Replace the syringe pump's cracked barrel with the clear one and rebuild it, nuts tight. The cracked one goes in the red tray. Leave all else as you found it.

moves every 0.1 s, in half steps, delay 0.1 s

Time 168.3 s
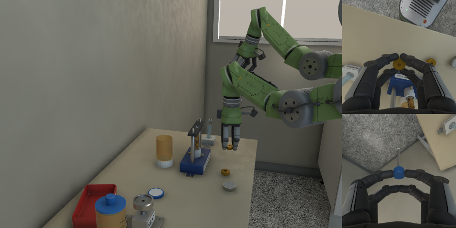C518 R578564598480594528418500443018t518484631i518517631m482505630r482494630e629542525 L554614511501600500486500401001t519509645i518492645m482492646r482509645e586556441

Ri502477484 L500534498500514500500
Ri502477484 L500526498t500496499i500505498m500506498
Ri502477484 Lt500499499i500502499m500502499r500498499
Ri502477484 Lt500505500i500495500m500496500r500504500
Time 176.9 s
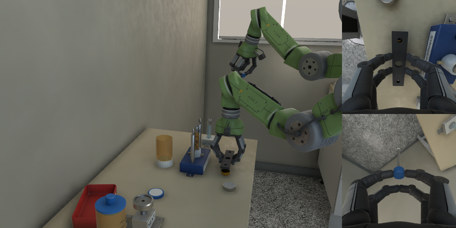C518 R578564598480594528418500443018t518484631i518517631m482505630r482494630e629543525 L551619499499600499404500530024t519520646i518480646m482479645r482520645e588567433

Ri501477484 L500512498t500496499i500506499m500506499r500494499
Ri501477484 Lt500501500i500499500m500499500r500501500
Ri501477484 Lt500501500r500501500
Ri501477484 Lt500502500i500499500m500498500r500502500
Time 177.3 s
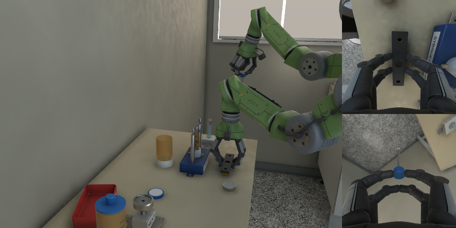C518 R578564598480594528418500443018t518484631i518517631m482505630r482494630e629543525 L551621499499600499404500530027t519522646i518478647m482478646r482521646e589568432

Ri501477484 Lt500502500i500498500m500498500r500502500
Ri501477484 Lt500505500i500494500m500495500r500505500
Ri501477484 Lt500505500i500494500m500495500r500505500
Ri501477484 Lt500504500r500505500
Ri501477484 Lt500502500
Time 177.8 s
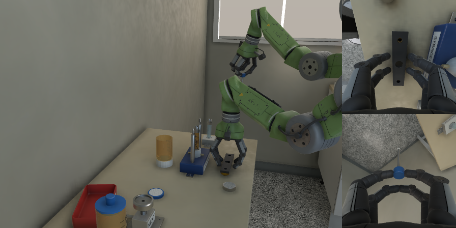C518 R578564598480594528418500443018t518484631i518517631m482505630r482494630e629543525 L551621499499600499404499529038t519527646i518473646m482473646r482526646e589568432

Ri501477484 Lm500499501
Ri501477484 Lm500499501
Ri501477484 Lt500501500
Ri501477484
Ri501477484
Ri501477484 L500496498t500498500i500503500m500503500r500498500
Ri501477484 L500482498t500496500i500505500m500505500r500496500
Ri501477484 L500460498502496500500m500505500
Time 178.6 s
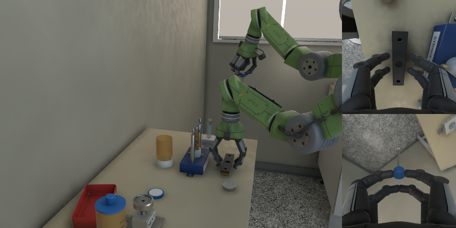C518 R578564598480594528418500443018t518484631i518517631m482505630r482494630e629543525 L551621499499600499404500529039t519528646i518473647m482472647r482528646e589568432

Ri501477484 L495424497505478505500t500496500i500505500m500505500r500496500
Ri501477484 L488392499508454510500t500496500i500505500m500505500r500496500
Ri501477484 L479372502514434511500t500496501r500496501
Ri501477484 L471368504520422512500t500499501i500501500m500501500r500499501
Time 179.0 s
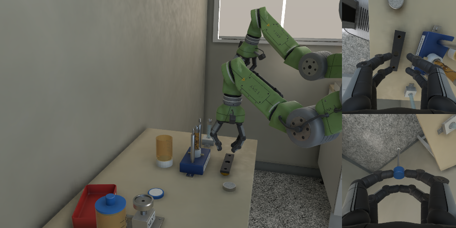C518 R578564598480594528418500443018t518484631i518517631m482505630r482494630e629543525 L549603499494600503400494507028t519523646i518478646m482478647r482523646e589564432

Ri501477484 L451386510524414511500t500496499i500507498m500508498r500494499
Ri501477484 L429414516527412510500t500498500i500501500m500501500r500498500
Ri501477484 L408450521529416508500
Ri501477484 L399476523529424506500i500497501
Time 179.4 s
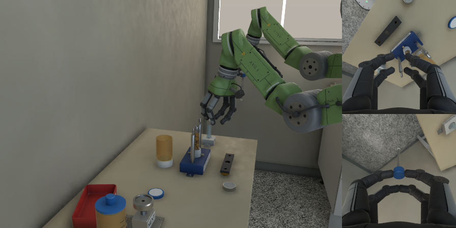C518 R578564598480594528418500443018t518484631i518517631m482505630r482494630e629543525 L536582502481597514416491447021t519520646i518482646m482482646r482519646e586555435

Ri501477484 L416494519526442503500
Ri501477484 L447498511518464504500m500499500
Ri501477484 L477500501509484504500
Ri501477484 L495498497503494503500
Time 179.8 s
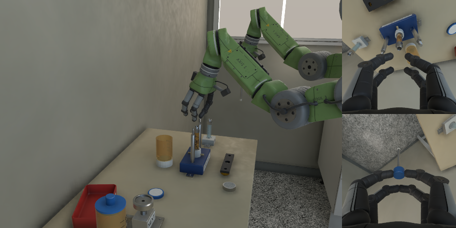C518 R577564598480594528418500443018t518484631i518517631m482505630r482494630e629543525 L521580507473594520441500419023t519520647i518480646m482481647r482520647e580554438

Ri501477484
Ri501477484
Ri501477484
Ri501477484
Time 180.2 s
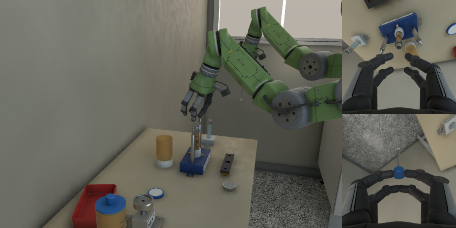C518 R578564598480594528418500443018t518484631i518517631m482505630r482494630e629543525 L521580506472594520442500419024t519520647i518480646m482480647r482520647e580554438

Ri501477484 L500504498
Ri501477484 L503514497
Ri501477484 L503526497
Ri501477484 L503534497
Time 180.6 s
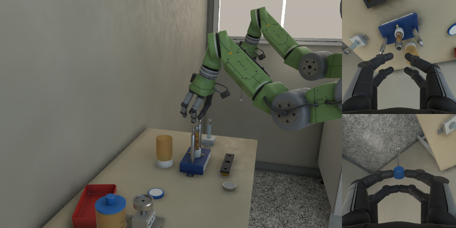C518 R578564598480594528418500443018t518484631i518517631m482505630r482494630e629543525 L520582507472594520442500419024t519520647i518480646m482480647r482520647e580555438

Ri501477484 L503534497
Ri501477484 L500526498
Ri501477484 L500518498
Ri501477484
